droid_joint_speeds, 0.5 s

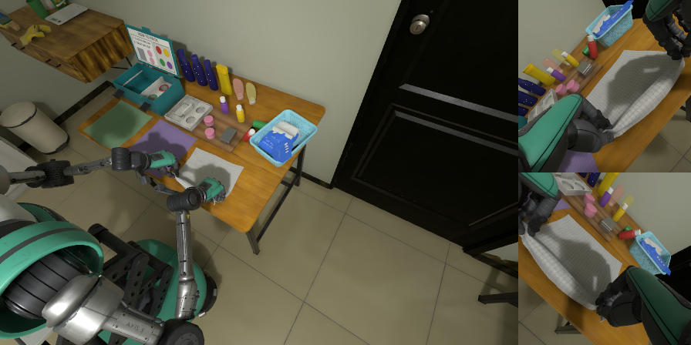R joints 2 48 -6 134 30 -73 29, 439 -238 755, -1 0 -100, 99 13 -1, 0, tips 13 39 125, 21 48 125, 3 49 125, -13 47 121, -28 48 109. L joints 43 17 -58 114 11 -87 44, 456 -47 752, 0 1 -100, -94 33 0, 0, tips 15 -38 125, 21 -51 126, 5 -48 125, -13 -47 121, -28 -49 109. Torso joints 170. Base. Camera 227 -613 1528, 42 30 -86, 48 -87 -7

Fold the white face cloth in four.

[0.02, -0.02, -0.04, -0.06, -0.03, 0.04, -0.02, 1.00, 0.000, 0.000, 0.000, 0.000, 0.000, 0.000, 0.000, 0.000, 0.000, 0.000, 0.000, 0.000, 0.000, 0.000, 0.000, 0.00, 0.00, 0.00, -0.05, -0.01, 0.05, -0.01, 1.00, 0.000, 0.000, 0.000, 0.000, 0.000, 0.000, 0.000, 0.000, 0.000, 0.000, 0.000, 0.000, 0.000, 0.000, 0.000, 0.000, 0.000, 0.000, 0.000]
